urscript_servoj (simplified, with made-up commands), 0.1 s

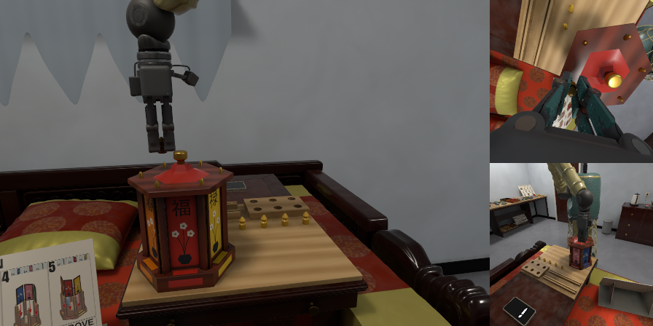R joints 132 6 32 92 -35 -52 -29, 783 -2 483, 0 0 -100, -95 31 0, 13. Torso joints 667. Base. Camera 166 191 599, 82 -52 -25, -54 -84 -1
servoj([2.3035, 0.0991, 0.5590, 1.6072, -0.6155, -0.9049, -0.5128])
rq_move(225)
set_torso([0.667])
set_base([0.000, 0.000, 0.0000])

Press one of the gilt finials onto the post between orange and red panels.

servoj([2.3201, 0.0582, 0.5893, 1.6536, -0.6096, -0.8756, -0.4448])
rq_move(237)
set_base([0.000, 0.000, -0.0002])
